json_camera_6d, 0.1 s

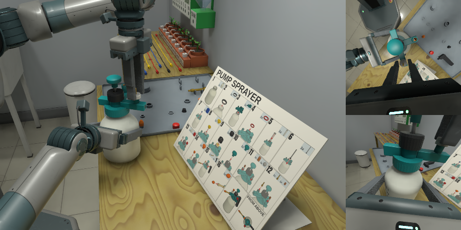R -165 43 905, 29 -9 95, 95 16 -27, 117. L -104 -64 818, 0 86 51, 44 -46 77, 33. Base. Camera 593, 0 -86 -51
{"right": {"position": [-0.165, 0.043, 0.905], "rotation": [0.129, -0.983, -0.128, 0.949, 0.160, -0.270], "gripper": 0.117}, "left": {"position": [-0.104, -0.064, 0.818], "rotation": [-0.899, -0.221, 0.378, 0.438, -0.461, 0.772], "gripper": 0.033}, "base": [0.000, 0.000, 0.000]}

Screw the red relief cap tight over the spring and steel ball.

{"right": {"position": [-0.165, 0.043, 0.905], "rotation": [0.131, -0.983, -0.127, 0.950, 0.162, -0.269], "gripper": 0.107}, "left": {"position": [-0.105, -0.074, 0.811], "rotation": [-0.899, -0.221, 0.378, 0.438, -0.461, 0.772], "gripper": 0.033}, "base": [0.000, 0.000, 0.000]}
